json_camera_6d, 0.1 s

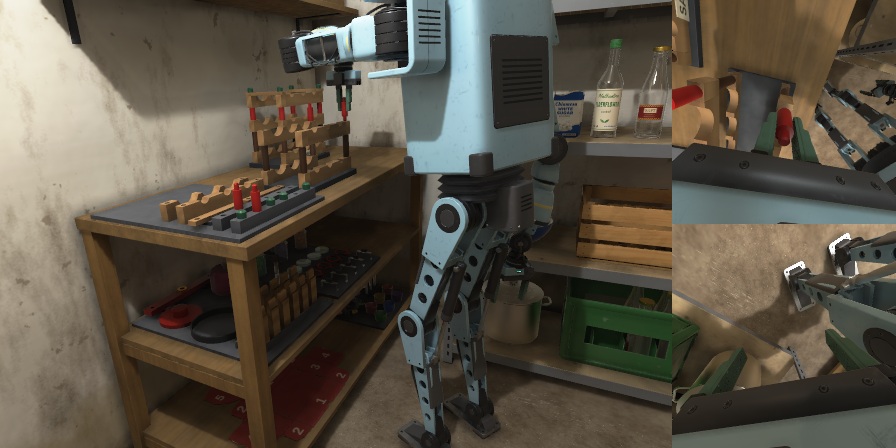R 591 253 1491, -10 96 28, -94 1 -35, 110. L 29 -406 1506, 4 95 32, 88 12 -45, 21. Base. Camera 1172, -4 -95 -32
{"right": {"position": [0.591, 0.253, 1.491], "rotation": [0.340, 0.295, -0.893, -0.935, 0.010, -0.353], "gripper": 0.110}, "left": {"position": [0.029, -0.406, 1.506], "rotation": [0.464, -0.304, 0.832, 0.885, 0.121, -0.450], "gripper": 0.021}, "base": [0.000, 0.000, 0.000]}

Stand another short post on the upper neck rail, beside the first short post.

{"right": {"position": [0.591, 0.253, 1.491], "rotation": [0.340, 0.295, -0.893, -0.935, 0.010, -0.353], "gripper": 0.110}, "left": {"position": [0.030, -0.402, 1.506], "rotation": [0.464, -0.303, 0.832, 0.885, 0.120, -0.450], "gripper": 0.001}, "base": [0.000, 0.000, 0.000]}
